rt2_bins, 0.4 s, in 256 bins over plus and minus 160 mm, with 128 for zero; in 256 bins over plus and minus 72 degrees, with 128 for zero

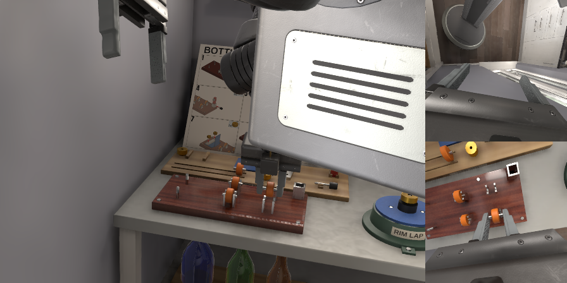R 361 -289 932, 14 -31 -94, -91 -41 0, 29. L 393 46 1222, -42 34 -84, -19 88 44, 110. Camera -72 497 1358, 56 -75 -35, -79 -61 5

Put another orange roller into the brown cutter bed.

0 128 128 128 128 128 128 216 128 128 128 128 128 128 0
